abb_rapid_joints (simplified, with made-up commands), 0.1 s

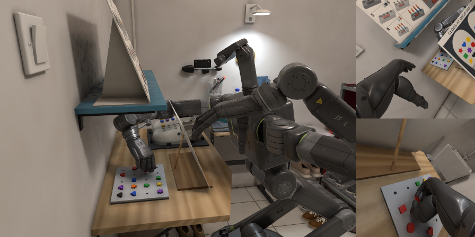R joints 99 19 -82 74 119 -81 -70, 518 8 20, -1 2 -100, -54 84 2, 2, tips 17 35 106, 18 60 107, 7 44 69, -10 40 62, -21 40 56. L joints 96 104 -34 120 122 -76 -2, 354 364 278, 24 -14 -96, -83 48 -28, 96, tips 15 12 123, 21 -106 124, 4 -106 125, -13 -107 122, -28 -104 102. Torso joints 132. Base. Camera 569 913 514, -19 -94 -29, -98 20 -1
T_ROB_R: MoveAbsJ [99.2,18.9,-81.8,73.9,119.2,-80.8,-69.6], v10, fine, tool0;
T_ROB_R: g_MoveTo 2.0;
T_ROB_R: Set_thumb [17.5,34.6,106.0];
T_ROB_R: Set_index [18.2,59.6,107.3];
T_ROB_R: Set_middle [6.7,43.6,69.2];
T_ROB_R: Set_ring [-9.6,40.0,61.8];
T_ROB_R: Set_little [-21.2,39.5,55.7];
T_ROB_L: MoveAbsJ [96.3,103.8,-34.1,119.8,122.1,-75.9,-1.6], v10, fine, tool0;
T_ROB_L: g_MoveTo 96.0;
T_ROB_L: Set_thumb [15.0,12.0,123.1];
T_ROB_L: Set_index [21.1,-105.7,124.2];
T_ROB_L: Set_middle [4.0,-106.2,125.3];
T_ROB_L: Set_ring [-12.6,-106.9,121.5];
T_ROB_L: Set_little [-28.2,-104.4,102.2];
Set_torso [131.6];
Set_base [0.0,0.0,0.0];

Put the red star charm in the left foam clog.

T_ROB_R: MoveAbsJ [100.2,23.8,-80.6,78.3,120.7,-79.3,-65.5], v200, fine, tool0;
T_ROB_R: g_MoveTo 0.6;
T_ROB_R: Set_thumb [17.5,36.4,105.3];
T_ROB_R: Set_index [18.0,58.3,106.4];
T_ROB_R: Set_middle [6.6,43.5,68.7];
T_ROB_R: Set_ring [-9.7,40.1,61.2];
T_ROB_R: Set_little [-21.0,40.3,55.1];
T_ROB_L: MoveAbsJ [96.2,103.7,-34.2,119.9,122.1,-75.8,-1.5], v10, fine, tool0;
Set_base [0.1,0.1,0.0];
